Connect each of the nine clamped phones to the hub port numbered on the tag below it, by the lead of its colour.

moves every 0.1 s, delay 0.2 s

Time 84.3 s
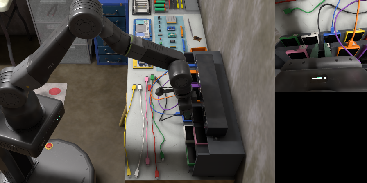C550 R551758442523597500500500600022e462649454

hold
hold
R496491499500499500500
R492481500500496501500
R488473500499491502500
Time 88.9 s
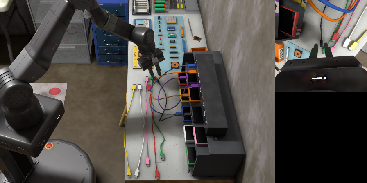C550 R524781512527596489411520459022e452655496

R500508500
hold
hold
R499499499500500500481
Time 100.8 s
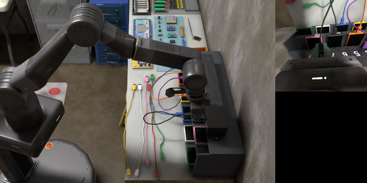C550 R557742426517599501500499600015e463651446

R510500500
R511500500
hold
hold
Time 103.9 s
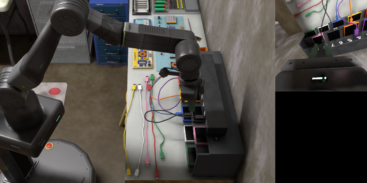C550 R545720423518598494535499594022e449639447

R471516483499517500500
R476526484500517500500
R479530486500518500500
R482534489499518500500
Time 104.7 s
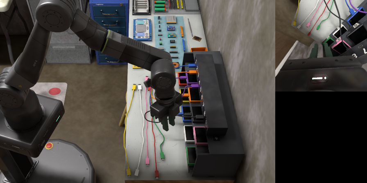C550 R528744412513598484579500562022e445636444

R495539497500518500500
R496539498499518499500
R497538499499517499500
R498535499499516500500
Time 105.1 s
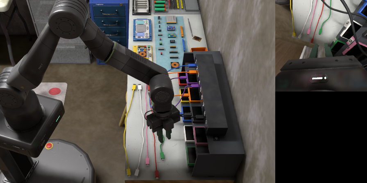C550 R526760411509598481591500541022e454643444

R498531500499514500500
R499525500500511500500
R499520500500509500500
R499514500500506499500
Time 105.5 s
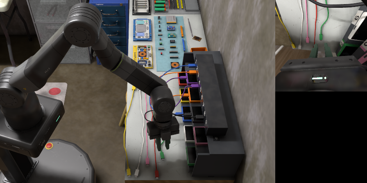C550 R526775411504598478598500519022e463650444

R499509500500503499500
R499504500
hold
R499500500
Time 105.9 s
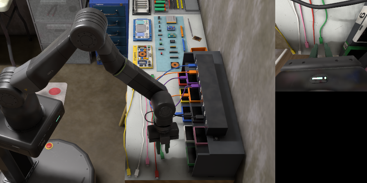C550 R526779411503597478599500515022e465653444

hold
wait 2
R499507501
R499515501
R499517501
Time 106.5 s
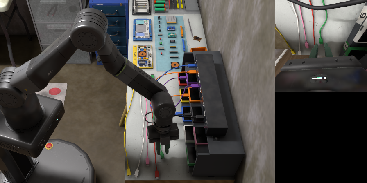C550 R526781411503598478599500515022e466654444

R499514500
R498508500
R499502500500499500500
hold
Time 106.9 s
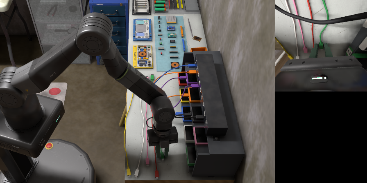C550 R526786411503597478599500515022e469658444

R499499500500500500478
hold
hold
hold
hold
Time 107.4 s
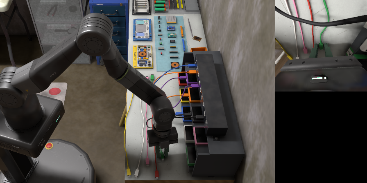C550 R526786412503598478599500515013e469658444

hold
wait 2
R503492494
R506485486
R510482477500498500500
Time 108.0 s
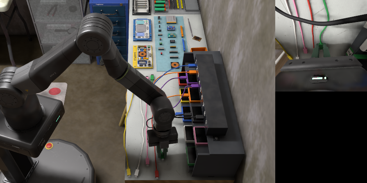C550 R527785411503597478599500515012e469657443

R512483473500495500500
R510487478500489500500
R506492487500484500500
R503495492500481500500
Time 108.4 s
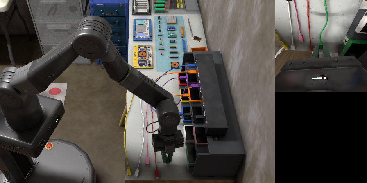C550 R531778401505598479597500524012e467656438

R503496492500481499500
R503496492500481499500
R503495492500481500500
R503494493500481500500
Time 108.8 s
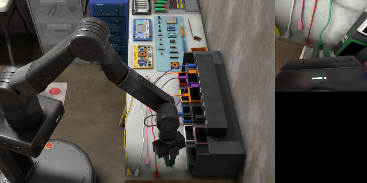C550 R533777397511598481586500551012e466655435

R504494493500481500500
R505494495500481500500
R504494498500481500500
R502496502500481500500
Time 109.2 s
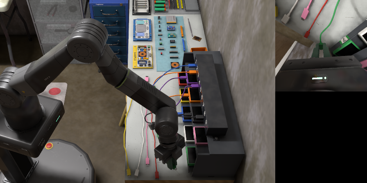C550 R535774394517598486565500576012e465654432

R501497507500481500500
R501499510500481500500
R500500510500481500500
R500500510500482500500
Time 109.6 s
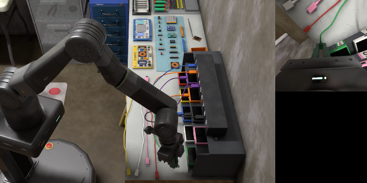C550 R536774396520598490544500590012e464653432

R500500510500482500500
R501500510500481500500
R502500509500482500500
R503500507500485500500
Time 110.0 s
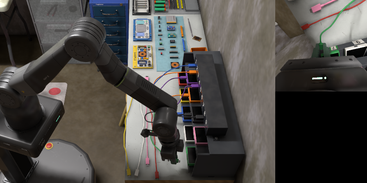C550 R537774401522598496517500599012e463653433

R503500506501489500500
R506501506501494500500
R508501505
R506500503
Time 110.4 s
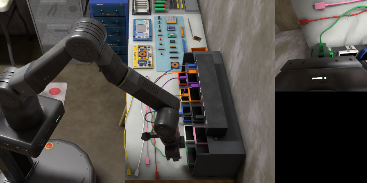C550 R540775404522598501500499600012e464654433

R502499502
R500499501
hold
hold
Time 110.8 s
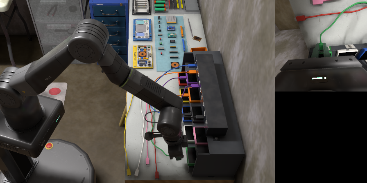C550 R541775404522598501500499600012e465655433

hold
hold
hold
R499499501
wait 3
R501499500
R504498500
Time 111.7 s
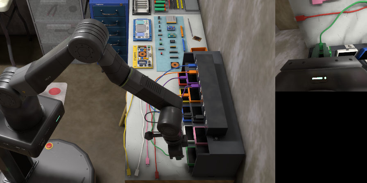C550 R541775405522598501500499600012e465655433

R504498500
R503499500
R503500500
R504500500
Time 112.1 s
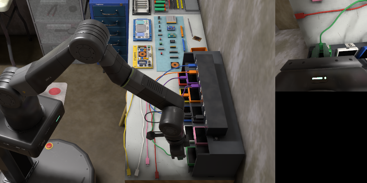C550 R543774405522598501500499600012e466656433

R506499500
R508499500
R509499501499500499500
R510499501
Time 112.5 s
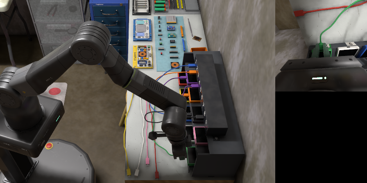C550 R545774405521598501500499600012e468658433

R510499500500500498500
R510499500
hold
hold
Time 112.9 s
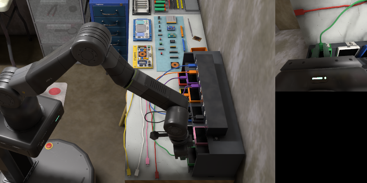C550 R545774404519598501499500600012e468659433

R506499500
R502499500
R500499501
R498499501
R498499501
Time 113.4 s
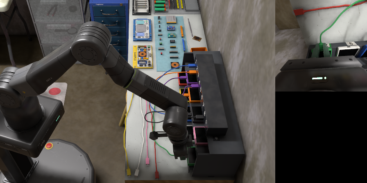C550 R545774405522598500500500600012e467657434

hold
hold
R498499501500500500510
hold
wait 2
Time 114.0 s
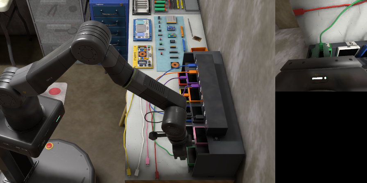C550 R545775405523597500500500600012e467657434

hold
hold
hold
hold
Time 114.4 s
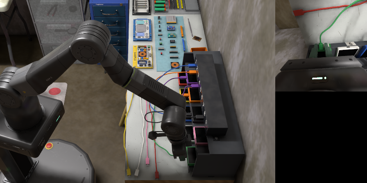C550 R545774405522597500500500600022e467657434

R495490500500499500500
R489480500500497500500
R478469500500494500500
R469463502500490500500
R463461506500487501500
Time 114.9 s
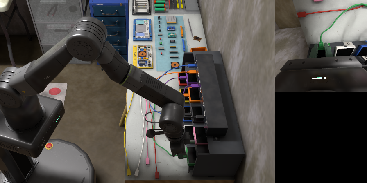C550 R540767405522598501495500600022e461650434

R459464509500486501500
R457468514499487501500
R456471519499487501500
R457474526500487501500
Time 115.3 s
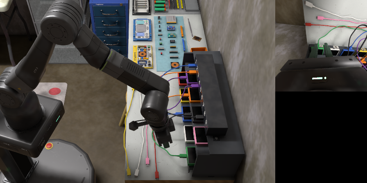C550 R523751409521598505476501597022e444636437

R459477530500487501500
R462481535500486500500
R465484540500486500500
R468487544499487501500
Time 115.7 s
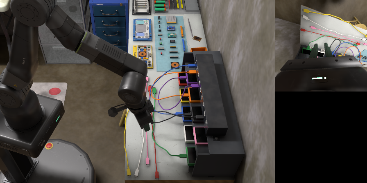C550 R503741424520598509454501589022e426626443

R472490547499487501500
R476493549500487501500
R480496551500487501500
R485499553500487500500
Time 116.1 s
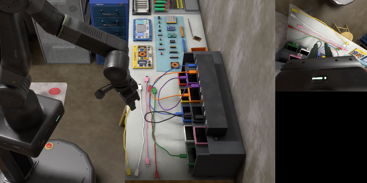C550 R492737445517598511438502578022e412621450

R490502555500487500500
R495505555500486500500
R499508555500486500500
R504511554501487500500
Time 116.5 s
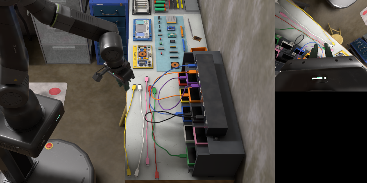C550 R488738469514598513423503564022e409620456

R509514553501487501500
R514518550500487500500
R519522547500487500500
R524525543500487500500
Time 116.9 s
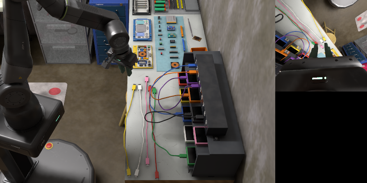C550 R493745491511598515412503547022e418624465

R528528537500487500500
R532531529500487499500
R535533520500487499500
R534533508501488500500
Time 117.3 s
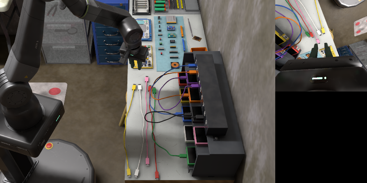C550 R504756505508598515405503531022e435634478

R530531497501489500500
R523525489500491499500
R514518485500493499500
R506511486500496499500
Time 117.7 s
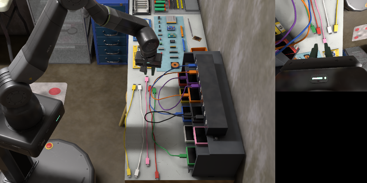C550 R518770505505598517401503513022e450645482

R502506489500498499500
R500501494
R499500497
R499499499500500500500
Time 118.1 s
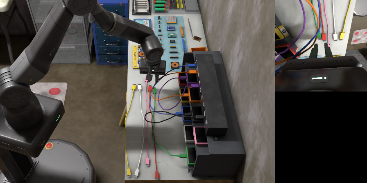C550 R519773501505598517401504510022e453647480

R499499499
hold
hold
R500501490498498501503
R502505481496496501500
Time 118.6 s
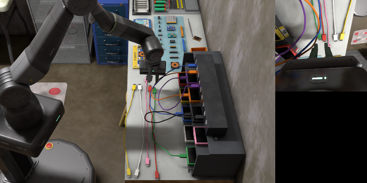C550 R519773500505599516401503510022e453647480

R503514476495494502500
R502523477494492502500
R502524485495494502500
R500520495497497501500
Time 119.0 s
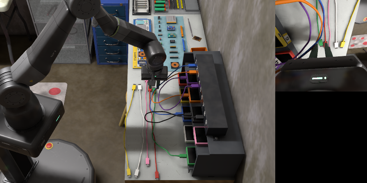C550 R521779492501600510400501501025e458652479

R499512504
R498505511
R498501513
R498500512
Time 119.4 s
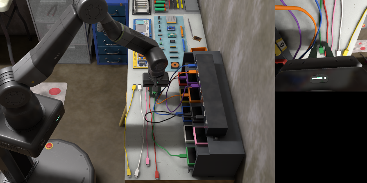C550 R521786493500600507400500498025e461656481

R499499508
hold
hold
R499499499500500500475
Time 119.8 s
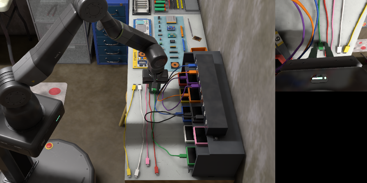C550 R521786496500600507400500498025e461656483

hold
hold
hold
hold
hold
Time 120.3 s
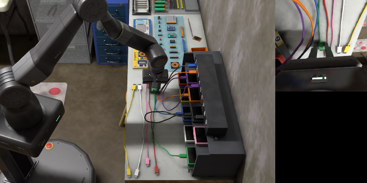C550 R521786496500600507400500498015e461656483

hold
hold
R494491499
R488483499500502500500
R477475496500509500500
